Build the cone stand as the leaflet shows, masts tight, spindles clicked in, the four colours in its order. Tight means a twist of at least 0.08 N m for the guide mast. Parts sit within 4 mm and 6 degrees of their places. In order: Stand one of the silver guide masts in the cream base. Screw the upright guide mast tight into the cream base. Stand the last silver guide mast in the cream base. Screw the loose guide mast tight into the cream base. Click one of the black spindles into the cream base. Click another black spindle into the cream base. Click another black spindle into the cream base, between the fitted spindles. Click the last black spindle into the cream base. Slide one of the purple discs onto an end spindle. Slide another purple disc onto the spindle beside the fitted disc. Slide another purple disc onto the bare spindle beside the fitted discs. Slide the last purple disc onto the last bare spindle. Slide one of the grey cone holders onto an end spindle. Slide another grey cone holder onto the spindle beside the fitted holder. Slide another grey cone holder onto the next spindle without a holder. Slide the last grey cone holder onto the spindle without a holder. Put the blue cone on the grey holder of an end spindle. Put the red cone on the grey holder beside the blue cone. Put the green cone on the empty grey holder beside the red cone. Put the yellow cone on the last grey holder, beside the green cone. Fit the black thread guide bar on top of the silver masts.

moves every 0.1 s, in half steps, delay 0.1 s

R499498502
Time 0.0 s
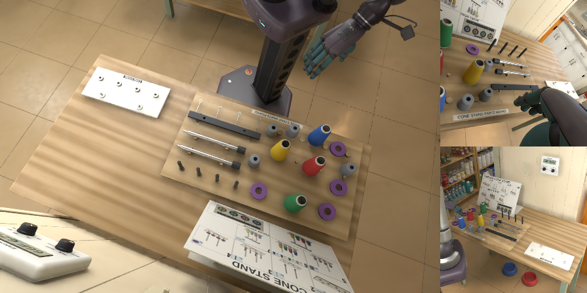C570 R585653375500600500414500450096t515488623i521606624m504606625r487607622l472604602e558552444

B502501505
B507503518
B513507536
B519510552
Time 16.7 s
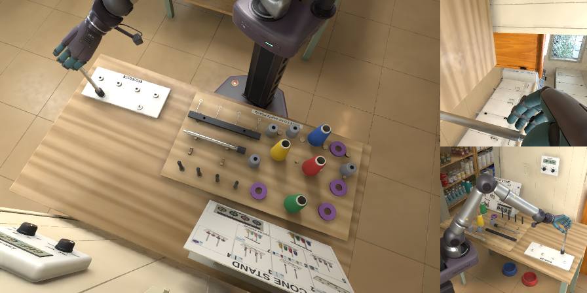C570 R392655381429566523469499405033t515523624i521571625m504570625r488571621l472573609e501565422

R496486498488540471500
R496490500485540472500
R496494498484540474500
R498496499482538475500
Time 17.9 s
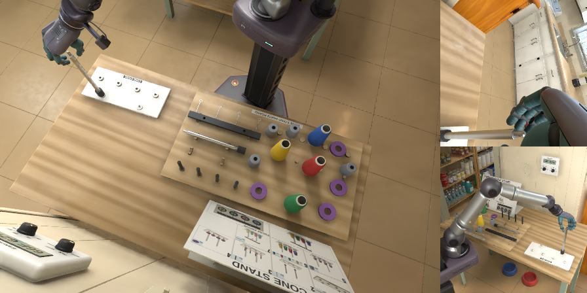C570 R392654381481595526417499444026t515527624i521568625m504568625r488568621l472570609e494569424

R497498505473540486500t500502500i500497500m500497500r500498500l500497500
R500498504473538488500t500502500i500499500m500499500
R500498504472538490500i500498500m500498500r500498500l500498500
R499498506473536490500t500502500
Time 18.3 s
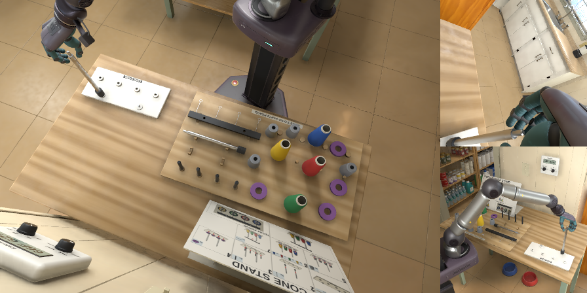C570 R392654381494599515407500463022t515529624i521565625m504565625r488566621l472567610e493570424

R499498506477532492500t499503500i500496500m500496500r500496500l500494500
R500498504482526495500i500496500m500495500r500495500
R501498503486518497500t500503500i500496500m500495500l500494500
Rt500503500i500496500m500495500r500495500l500494500
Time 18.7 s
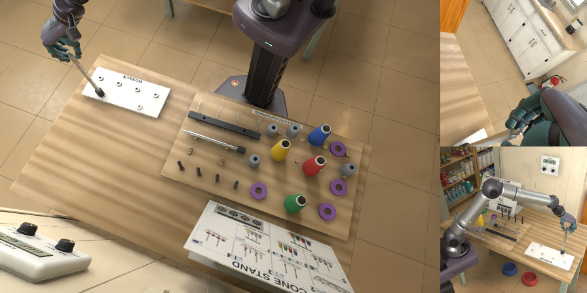C570 R392654381499600503402500480015t515532624i521561625m504561625r488561621l472562610e493570423

R504498502496506500500t500503500i500496500m500495500r500495500l500494500
Rt500503500i500495500m500495500r500495500l500494500
Rt500499500i500501500m500495500r500495500
R502500501t500498500m500495500r500495500
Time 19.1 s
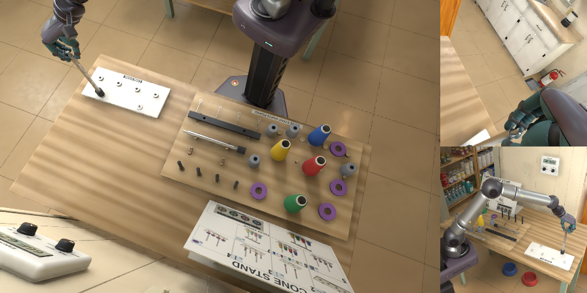C570 R392654381500600500401500483008t515534624i521559626m504555625r488555622l472554610e494570423

Rt500504499i499496498m500500499
Rt501509498i499493498m500500498
Rt501507498m500501499
R504500502500522500500t501507499m500499500
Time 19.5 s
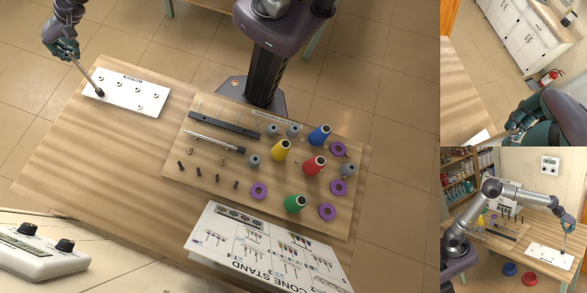C570 R392654381500600500401500483007t515535624i521559625m504553624r488551622l472553610e494570423

R502500501500562500500m500499500
R502500501500602500500t501506498
R502498501500628500500t501507497i500493498
R502498501502640501500t502509497e485586383
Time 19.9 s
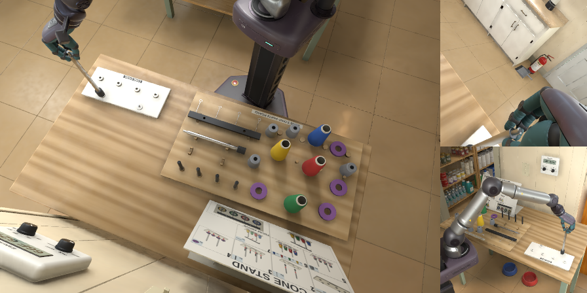C570 R392654381501600500401501517006t514535624i521559625m504553625r488551622l472553610e496574410

R501498503504640502500t502510497i500493498m500498499
R501498503504630502500t502508498i499495498m500499499
R502498501504594502500t501503500i500499500m500499500
R504498502502546501500t501499500i500502500m500502500r500501500l500501500
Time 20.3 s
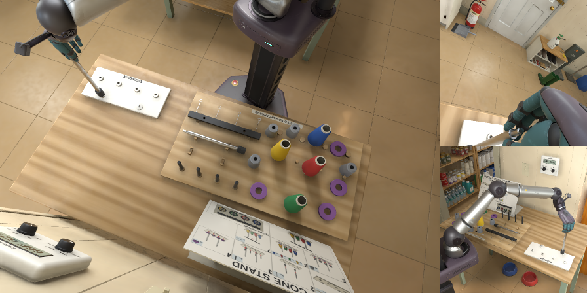C570 R392654381500600500438500578006t513534624i521557625m504553624r488551622l472553610e490590397

R503498504500482500500t501497499i500504500m500504500r500504500l500504500
R503498504500426500500i500504500m500504500l500504500
R503498504500386500500t501498500r500503500
R504498502500364500500t502500501i500497500m500498501r500497500l500497500
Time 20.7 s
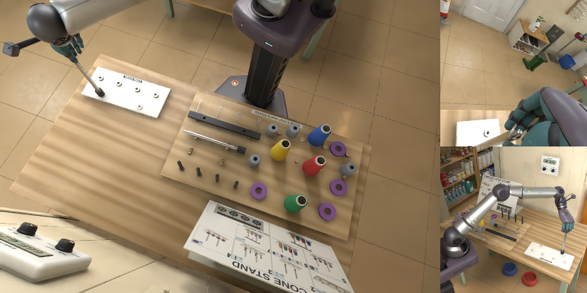C570 R391654381500600500431500573014t513531623i521561625m504557625r488554621l472557610e494583399

R504498502500358500500t502499501i500495500m500496500
R504498500499358502500i500495500m500495500
R503496499498386504500t500501500i500498500r500499500
R502494501t500506499i499497499m500500499
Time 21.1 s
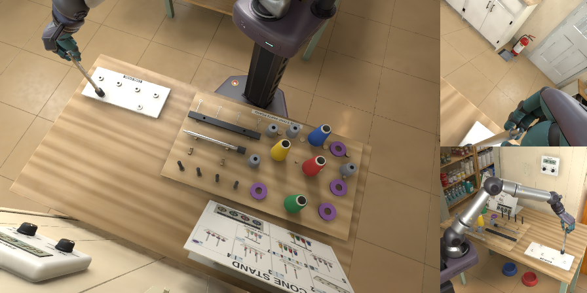C570 R392655381501600501400501506011t515530624i522559626m504553625r488551621l472553610e495571417

Rt501510498i499495498m500500499
Rt501512497i499493497m500500499
R504498500500524500500t501508498i500494498e505504478
R502498501500566500500t501508498i500493498m500498500r500499500l500499500
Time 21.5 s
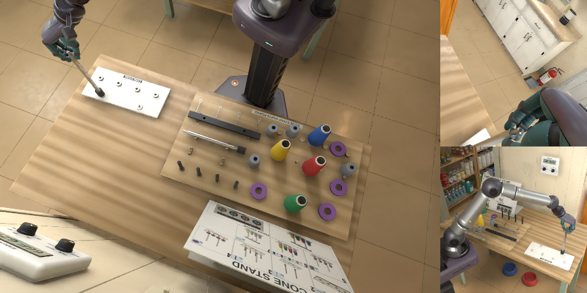C570 R392654381500600500401500485006t515535624i521559626m504553624r488551622l472553610e494570421

R502496501500606500500
R502496501500632500500t502508498i499492498
R502496501501642503500t503509497i499492497
R500496500503642504500t504510497i499491497m500498499r500499500l500499500
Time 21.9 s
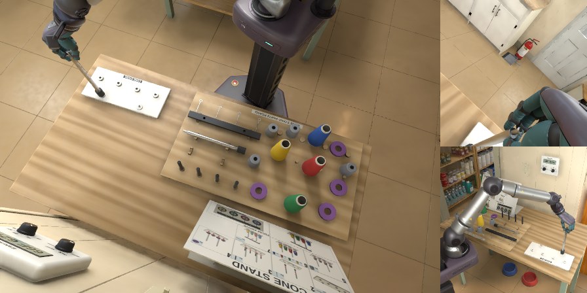C570 R392654381501600499407502538005t513535624i522558626m504552624r488550622l473552610e496578404

R502496501504626502500t503507498i499494498
R502496501502586501500t501502500i500499500m500501500r499500500
R502496501502532501500t501499500i500503500m500502500r500502500l500502500
R501496503500468500500t501497500i500504500m500504500r500505500l500505500
